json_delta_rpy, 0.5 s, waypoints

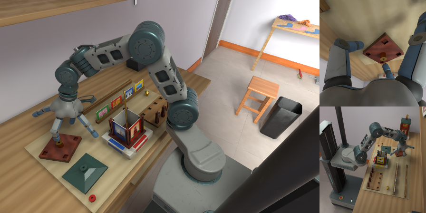R 581 228 76, 13 28 -95, -48 86 19, 84, tips 0 -45 157, 126 0 136, 0 58 157, -124 0 137. Base. Camera 31 381 655, 39 -61 -68, -80 -60 8

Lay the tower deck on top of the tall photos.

{"arm": {"position": {"x": -1.1, "y": 0.6, "z": -0.7}, "rotation": {"roll": 0.3, "pitch": 0.2, "yaw": 0.0}, "thumb": {"thumb_x": 0.0, "thumb_y": 0.3, "thumb_z": -0.1}, "middle": {"middle_x": 0.0, "middle_y": -0.5, "middle_z": -0.1}, "ring": {"ring_x": -1.3, "ring_y": 0.0, "ring_z": -1.3}}}
